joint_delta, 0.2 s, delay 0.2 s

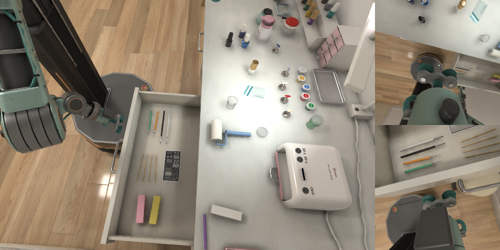R joints 35 54 33 113 -81 43 -121, 226 -346 53, 64 0 -77, 1 -100 0, 40. L joints 122 -9 48 80 47 -39 2, 551 -29 402, 0 0 -100, 0 -100 0, 40. Torso joints 736. Camera 493 -694 797, 0 44 -90, 100 7 3

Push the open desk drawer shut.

R533529543508597509537500 L500500500500500499500500
